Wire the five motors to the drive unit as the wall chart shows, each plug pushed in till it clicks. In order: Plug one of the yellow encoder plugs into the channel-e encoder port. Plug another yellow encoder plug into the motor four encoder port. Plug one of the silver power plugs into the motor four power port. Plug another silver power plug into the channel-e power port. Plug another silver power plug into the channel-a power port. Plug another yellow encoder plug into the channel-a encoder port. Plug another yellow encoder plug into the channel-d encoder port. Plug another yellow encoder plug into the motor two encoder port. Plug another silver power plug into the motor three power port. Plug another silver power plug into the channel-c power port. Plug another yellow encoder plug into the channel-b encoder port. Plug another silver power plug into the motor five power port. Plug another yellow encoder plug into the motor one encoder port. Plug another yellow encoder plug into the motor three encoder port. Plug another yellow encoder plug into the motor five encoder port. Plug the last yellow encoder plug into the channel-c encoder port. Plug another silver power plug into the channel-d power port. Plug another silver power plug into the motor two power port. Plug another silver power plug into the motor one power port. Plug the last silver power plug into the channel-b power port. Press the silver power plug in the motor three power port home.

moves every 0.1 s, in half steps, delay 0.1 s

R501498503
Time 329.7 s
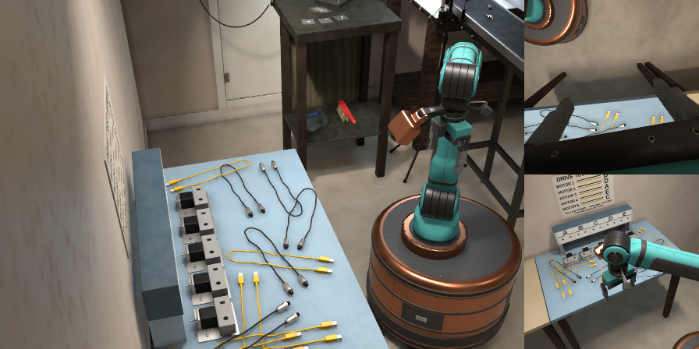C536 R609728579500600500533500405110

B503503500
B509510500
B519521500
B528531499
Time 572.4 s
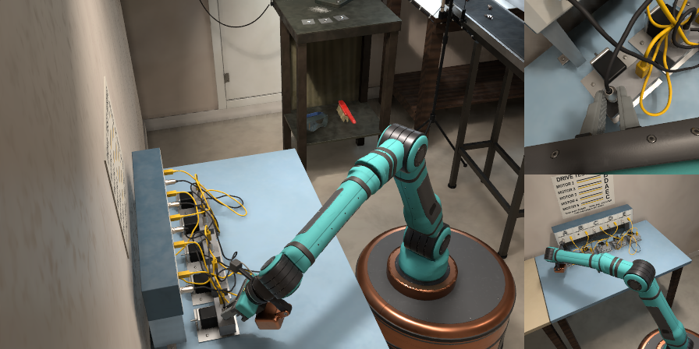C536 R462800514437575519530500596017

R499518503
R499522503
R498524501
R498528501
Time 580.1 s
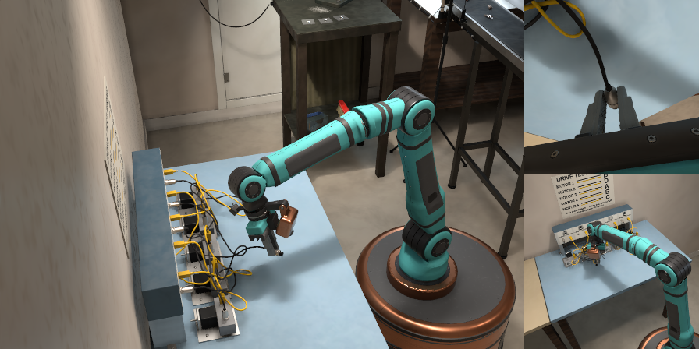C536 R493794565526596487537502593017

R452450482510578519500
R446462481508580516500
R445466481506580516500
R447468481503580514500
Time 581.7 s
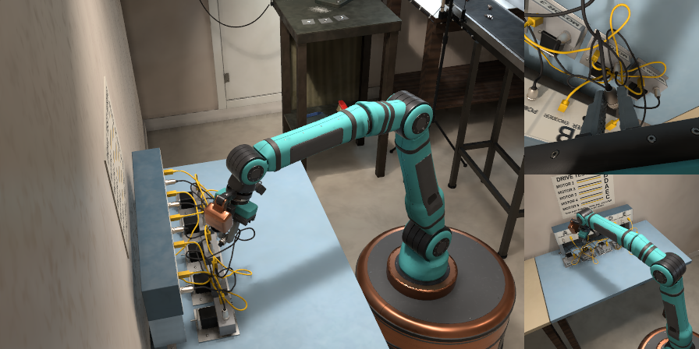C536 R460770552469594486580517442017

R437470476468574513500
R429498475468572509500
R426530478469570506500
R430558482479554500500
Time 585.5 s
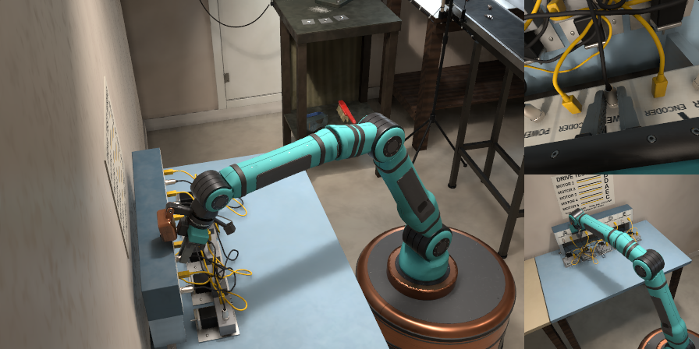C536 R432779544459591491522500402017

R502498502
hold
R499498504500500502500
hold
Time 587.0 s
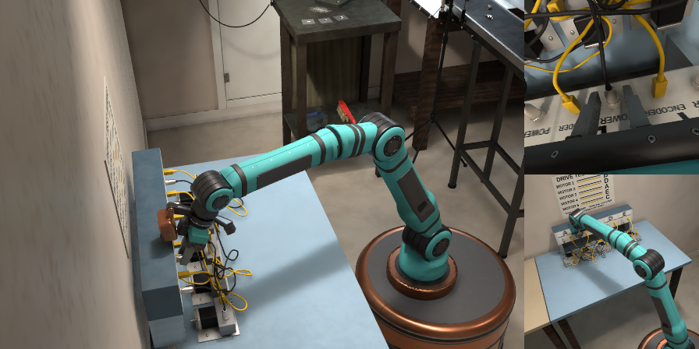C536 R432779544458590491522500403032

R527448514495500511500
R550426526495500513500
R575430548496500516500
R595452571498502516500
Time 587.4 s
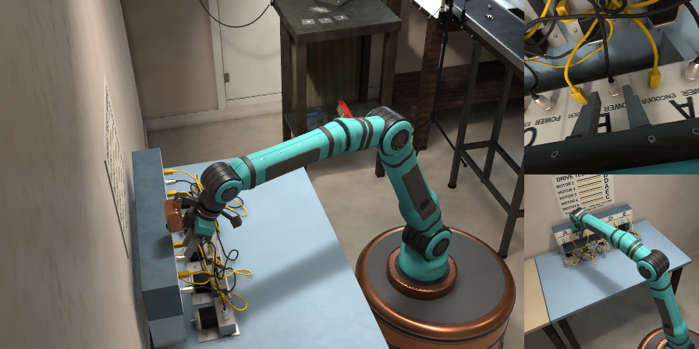C536 R437772546453587489522499403032

R607482588500504516500
R612498595500504518500
R612508596500504520500
R610510597497502522500
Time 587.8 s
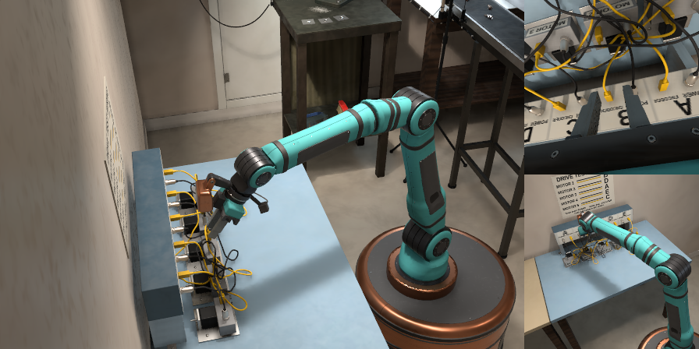C536 R453768559444582489520501402032

R609510596497500524500
R610510594495500525500
R610508594495498525500
R610510592493498523500
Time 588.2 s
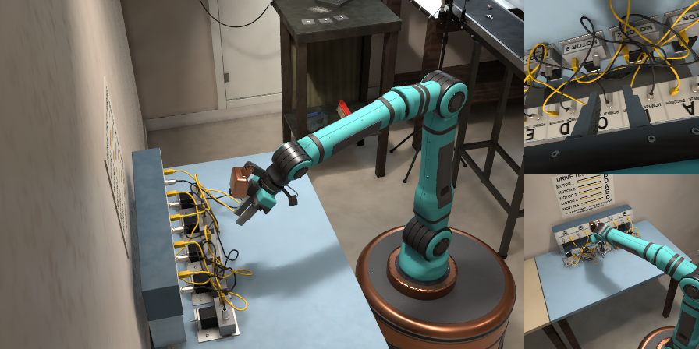C536 R471770575433573488520502402032

R611510594494498521500
R611510593494498521500
R605508583494498517500
R594506567495498513500
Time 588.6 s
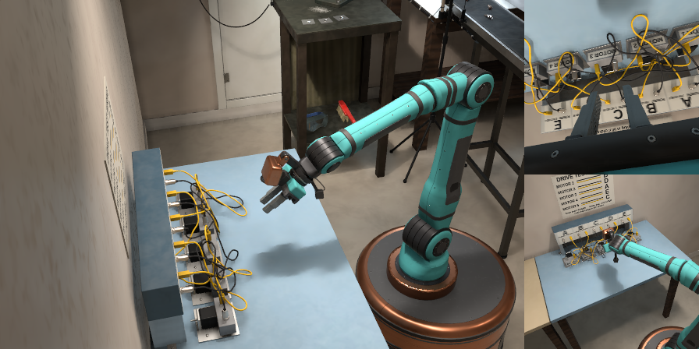C536 R489772590424563484521501402032

R572504544496498507500
R553502528
R532500513500498502500
hold
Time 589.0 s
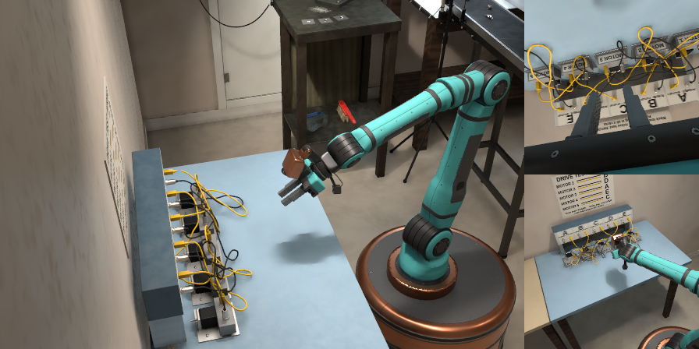C536 R501773597421559482522500402032

hold
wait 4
R502496499
hold
hold
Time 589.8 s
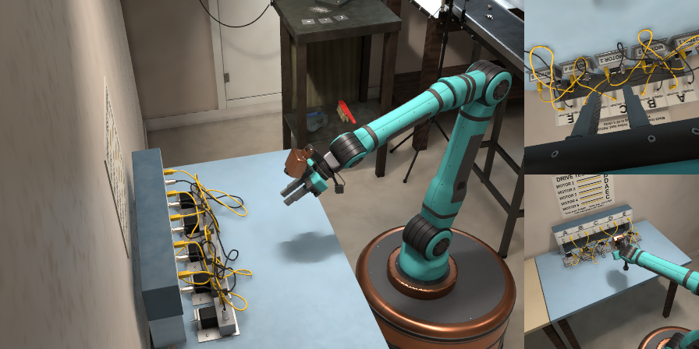C536 R501773597421559482523500403032

hold
R496488499500500502500
R485480494
R459488484
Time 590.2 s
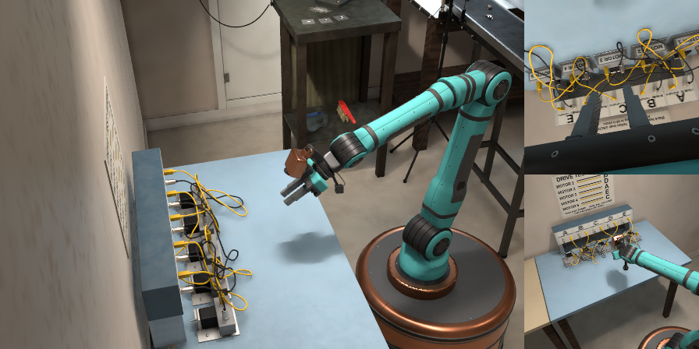C536 R501772597421559482523500403032

R429506471500502500500
R402528461
R388536454
R382542451499500504500
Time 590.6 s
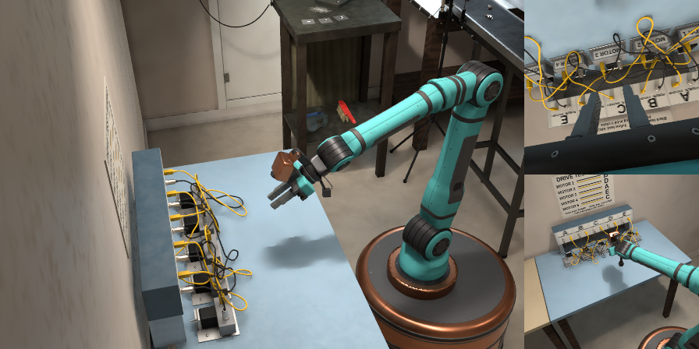C536 R489774592421559482522500402032

R382542451497498503500
R381546453497498503500
R387550456
R403556465500500500500
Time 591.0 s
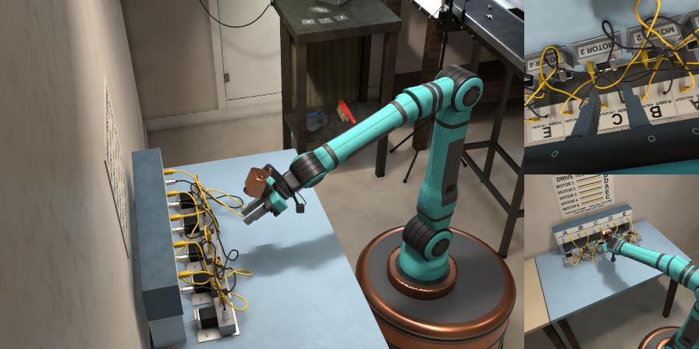C536 R470781584421558481522499403032

R426558475500500498500
R450546486503500497500
R471534493
R486518499
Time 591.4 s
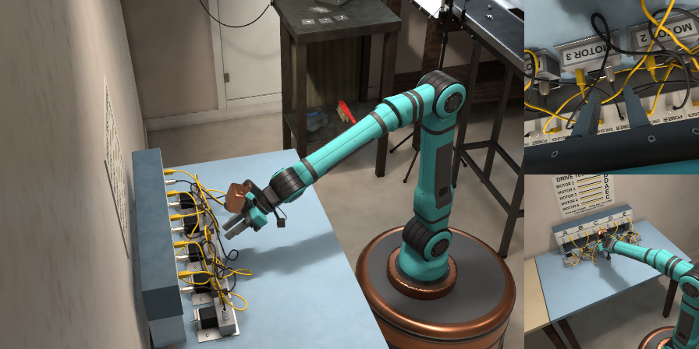C536 R457790580421559482522500403032

hold
hold
hold
R494498501499500494500
R488498499498500489500
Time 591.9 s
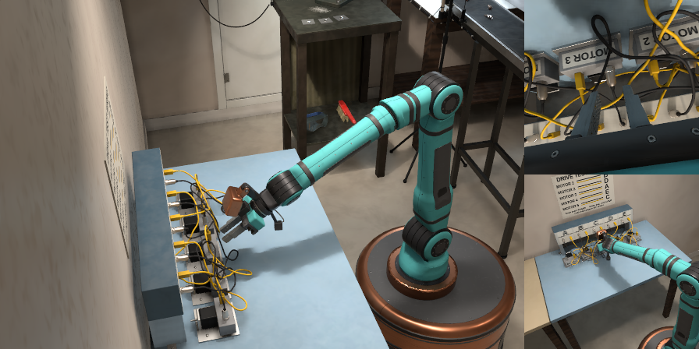C536 R456792580422559482522500403032

R478506497499500487500
R473514494498500491500
R467524492
R463526491
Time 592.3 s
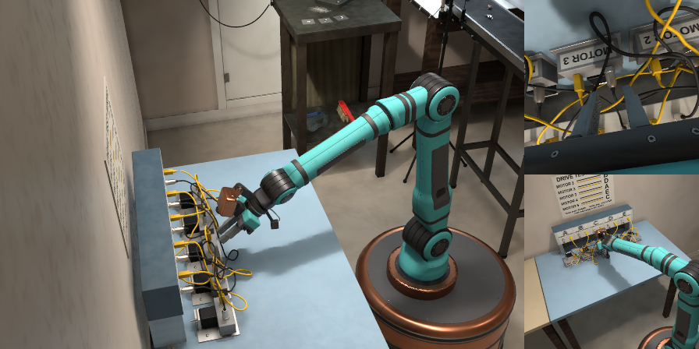C536 R453793579425564482522498403032

R467526492
R472524496
R482514498
R488508499500500500469
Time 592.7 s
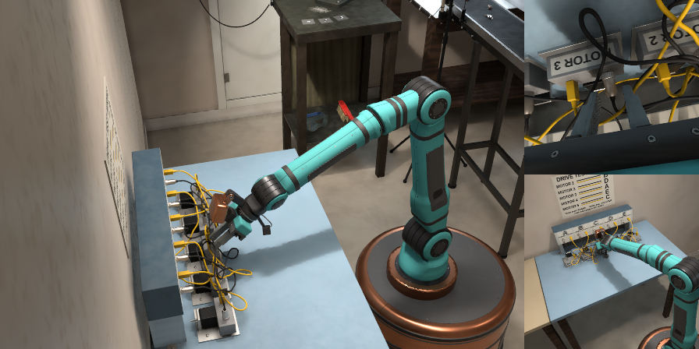C536 R447798578426564482522498403032

hold
R498500500
hold
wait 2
R502498500500500508500
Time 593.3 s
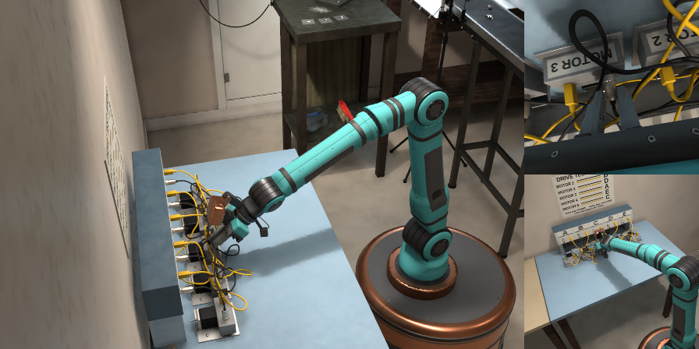C536 R446799578426564482522498403018

R504498501501500513500
R504498499501500513500
hold
hold
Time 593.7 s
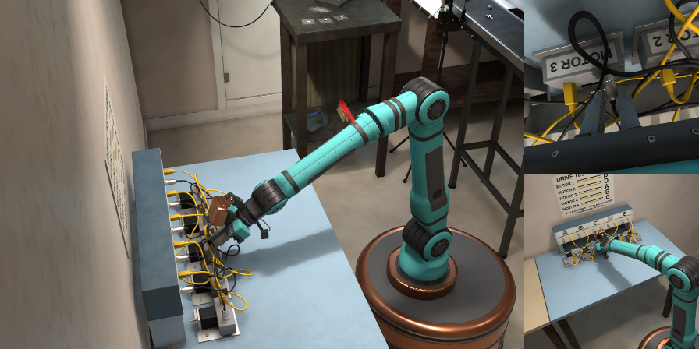C536 R446799577422560482522500402018

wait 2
R502500500
R502502500
R502506500
R502510500
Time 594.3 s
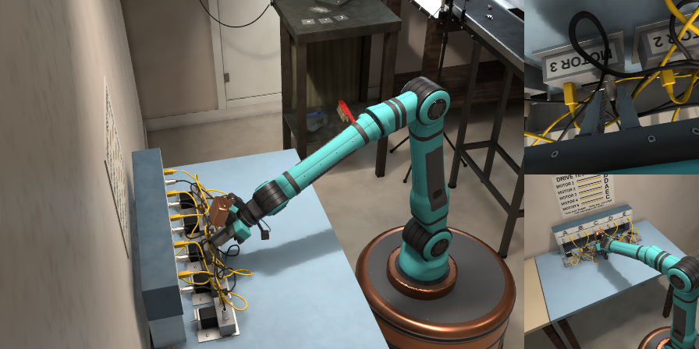C536 R446799577422559482522500402018

R502514500
R502518500
R502520500
R500524500
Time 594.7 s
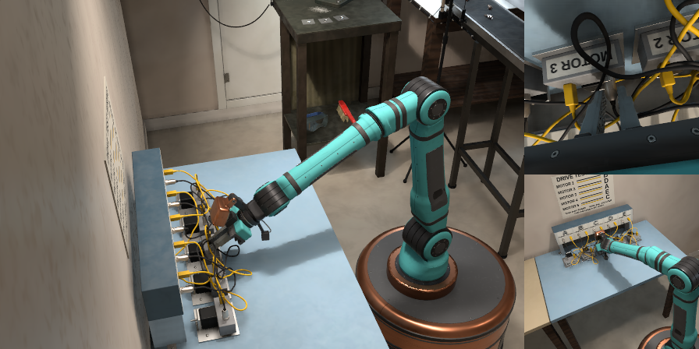C536 R446799577421558482522500402018

R500528500
R498532500
R498534500
R500498500500500500500
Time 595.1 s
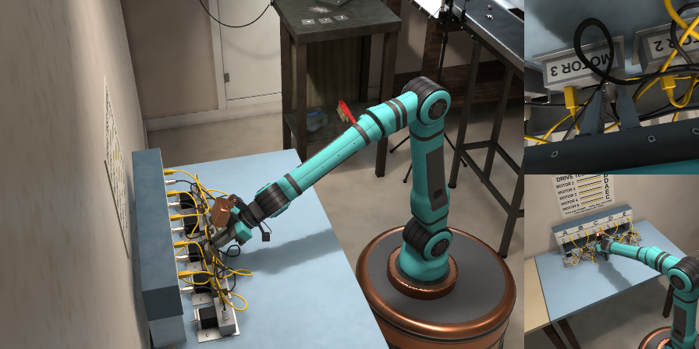C536 R446800578420558482522500402018

R500496500500500498500
hold
hold
hold
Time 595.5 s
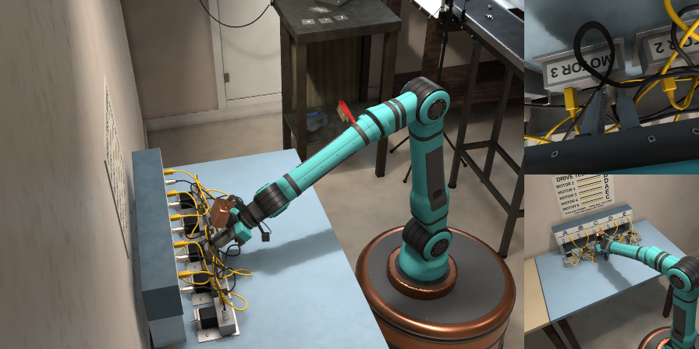C536 R446801577421559482522500402017

hold
R500494500500500500514
R500494500500498498500
hold
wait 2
